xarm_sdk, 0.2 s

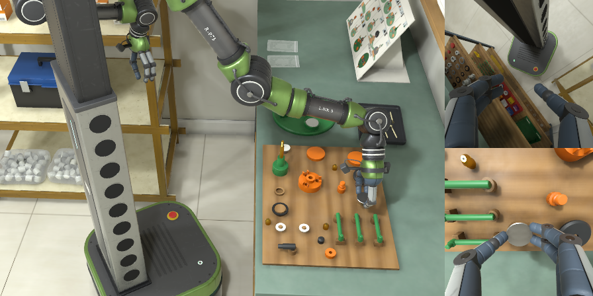R 486 -567 908, 0 0 -100, 43 90 0, 34, tips 0 -26 144, 12 25 146, -12 25 146. L 118 189 962, -10 -39 -92, -24 90 -36, 50, tips 0 34 145, 12 -33 146, -12 -33 146. Base. Camera -351 -1330 2118, 33 64 -69, 89 -46 -1
right.set_servo_cartesian([485.6, -567.3, 907.6, -180.0, 0.1, 154.6])
right.set_gripper_position(226)
right.move_thumb(0.0, -25.8, 144.3)
right.move_index(11.5, 25.0, 146.4)
right.move_middle(-11.5, 24.7, 146.4)
left.set_servo_cartesian([118.0, 188.9, 962.2, -158.6, -10.5, -169.1])
left.set_gripper_position(336)
left.move_thumb(0.0, 34.2, 145.5)
left.move_index(11.5, -32.7, 146.3)
left.move_middle(-11.5, -32.7, 146.3)
base.move(0.0, 0.0, 0.0)

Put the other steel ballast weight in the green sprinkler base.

right.set_servo_cartesian([495.7, -517.5, 936.9, -180.0, 0.0, 159.7])
right.set_gripper_position(126)
right.move_thumb(0.0, -5.6, 137.7)
right.move_index(11.5, 8.0, 141.4)
right.move_middle(-11.5, 7.8, 141.4)
left.set_servo_cartesian([117.9, 189.1, 962.1, -158.5, -10.4, -169.1])
left.move_thumb(0.0, 34.4, 145.5)
left.move_index(11.5, -33.3, 146.4)
left.move_middle(-11.5, -33.3, 146.4)
base.move(0.1, 0.1, 0.0)
